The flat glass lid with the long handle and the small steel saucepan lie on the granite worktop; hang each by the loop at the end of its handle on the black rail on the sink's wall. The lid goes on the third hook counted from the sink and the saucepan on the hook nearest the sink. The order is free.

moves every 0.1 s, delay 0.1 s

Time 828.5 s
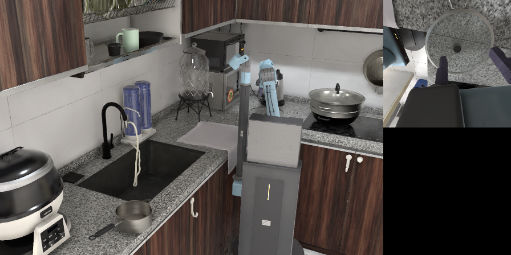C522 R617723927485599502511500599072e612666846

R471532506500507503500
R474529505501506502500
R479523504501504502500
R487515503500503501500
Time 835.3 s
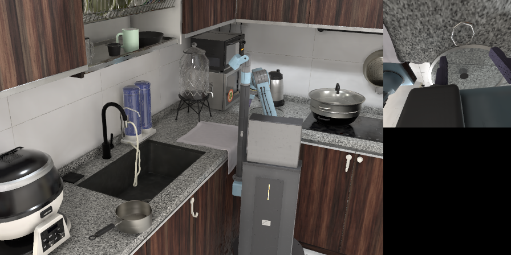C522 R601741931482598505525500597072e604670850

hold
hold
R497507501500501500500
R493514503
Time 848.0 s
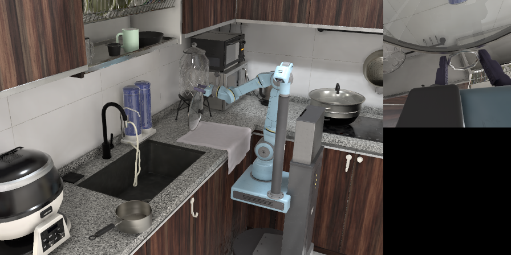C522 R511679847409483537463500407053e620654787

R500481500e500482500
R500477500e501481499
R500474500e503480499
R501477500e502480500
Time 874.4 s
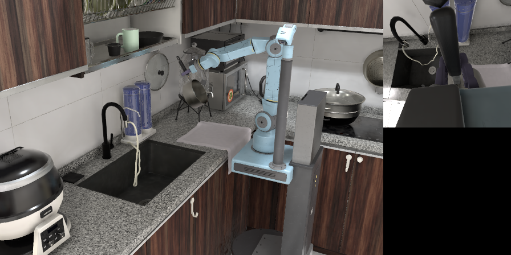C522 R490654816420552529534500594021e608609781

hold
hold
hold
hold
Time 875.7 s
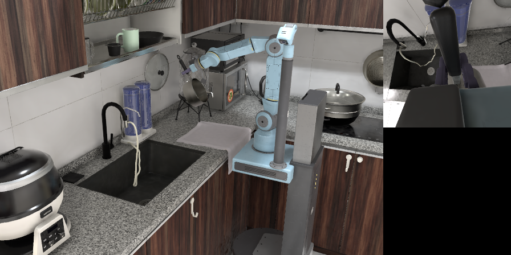C522 R489654822420551530535500594021e608609785

R488497535500502500500
R486497541500503500500
R485497545500503500500
R485496548500503500500
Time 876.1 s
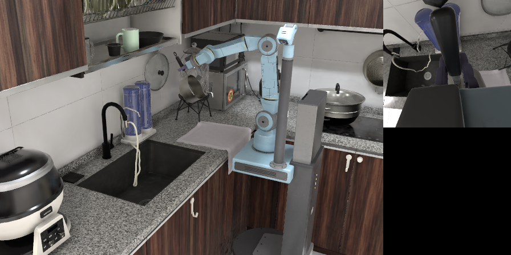C522 R483653838421551533538500592021e600609793

R485496548500503500500
R485496549500503500500
R484496548500503500500
R485496547501503500500
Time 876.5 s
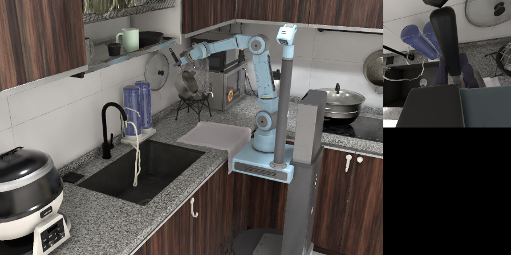C522 R476652860422551536542500591021e590611805

R484497546501503500500
R482497545500503500500
R478499540
R476500534500502500500
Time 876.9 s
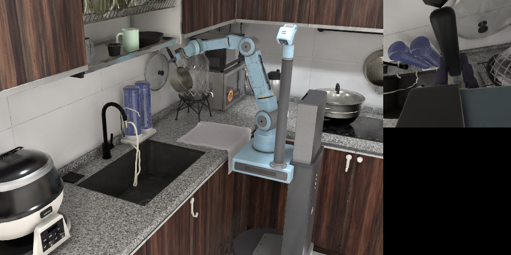C522 R469651880423551539546500589021e580616818

R474502527
R473502521
R474503518
R477504513
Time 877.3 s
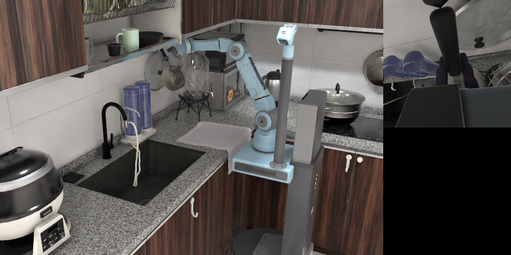C522 R457652892424551540547500588021e568624828

R482502509
R487501505
R495500503
R500499501500501500500
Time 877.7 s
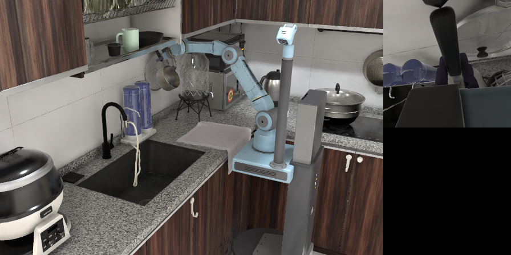C522 R450654896424551540547500588021e559631833

hold
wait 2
R500499499
R498501501
R493504504
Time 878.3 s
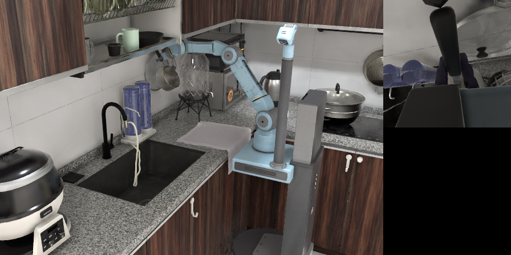C522 R450653896424550541548500588021e559631833

R490506506
R490506505
R492505504501500501500
R492506504
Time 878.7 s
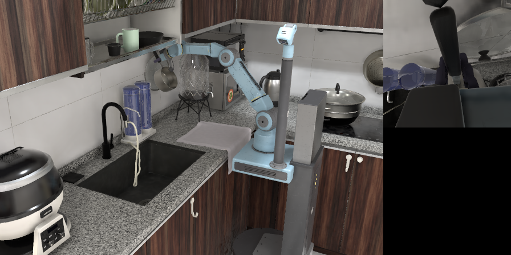C522 R446656898424550541548500588021e555635835

R492508504501500501500
R493509504502500503500
R495508503502500505500
R496505502502500504500
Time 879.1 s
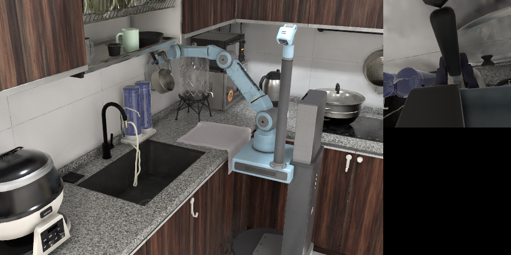C522 R442660900422547542547500588021e552638837

R496503502502500504500
R496503502502500504500
R496503503503500504500
R496503502503500504500
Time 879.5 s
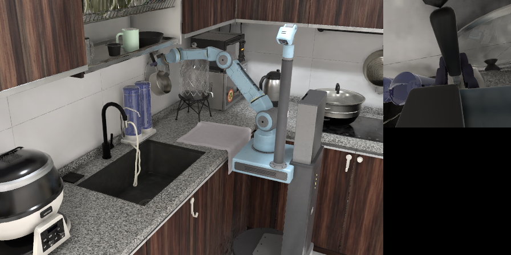C522 R440662902419539544547500588021e552639838

R497503501501500503500
R499502501500500501500
hold
hold
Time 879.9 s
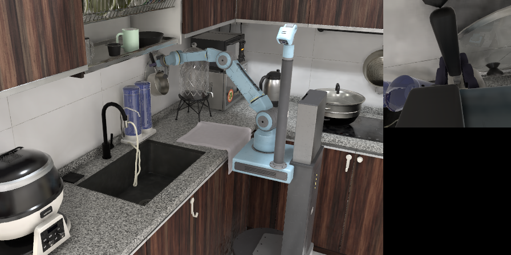C522 R439663902417534545547500588021e552640838

hold
R500499500500500500500
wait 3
R500500500500500500518
hold
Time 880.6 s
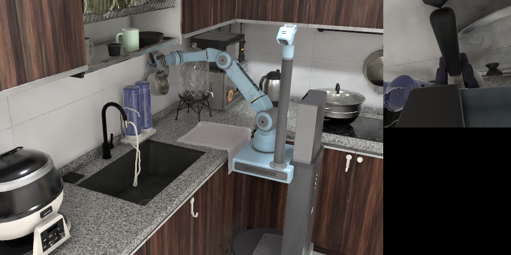C522 R439663902417533545547500588021e552640839

hold
hold
hold
hold
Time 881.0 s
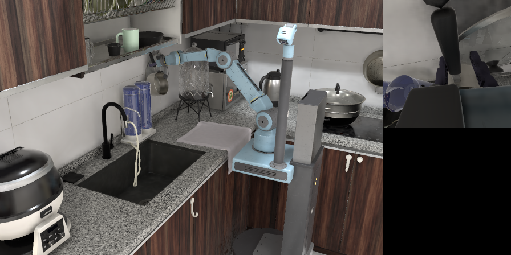C522 R439662902417534545547500588040e552640839

R502500498
R506498493
R514494488499500500500
R525489483
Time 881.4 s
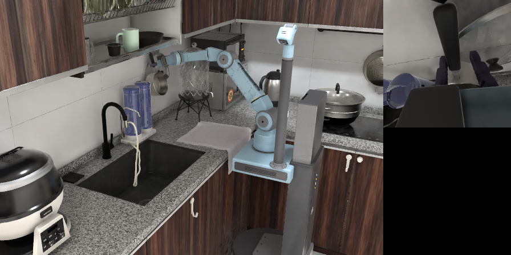C522 R441662900417534545547500588040e553638837

R535486481
R540483478
R542482476500500499505
R541483475
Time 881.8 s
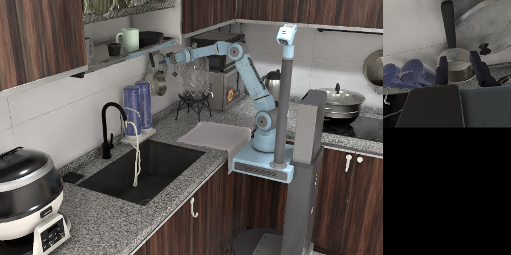C522 R456655891417534545548500588040e566626830

R539483475500500500509
R537484476
R532486479
R523490484
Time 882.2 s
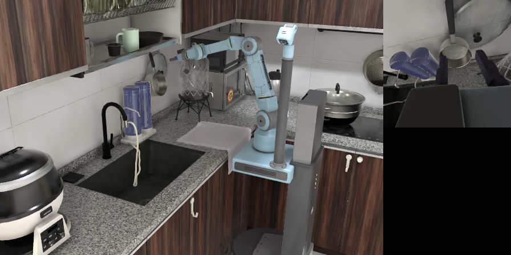C522 R473648880417534545548500588049e583615819

R514494490
hold
hold
R499500501
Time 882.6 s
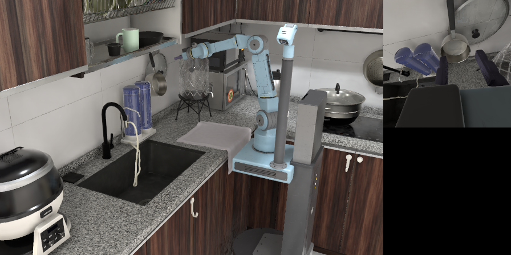C522 R478646876417534545548500588049e590613814

hold
hold
hold
hold
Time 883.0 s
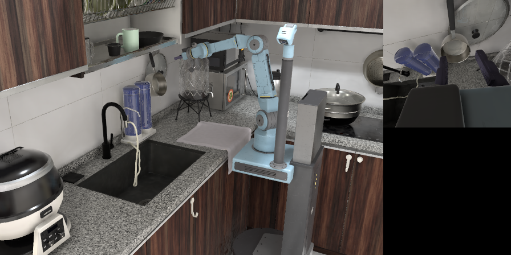C522 R478646877417534545548500588049e590613814

hold
hold
hold
hold
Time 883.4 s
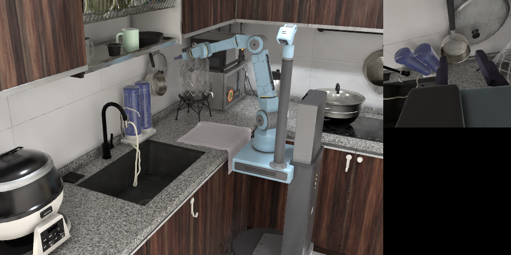C522 R478646877417534545548500588049e590613814

done
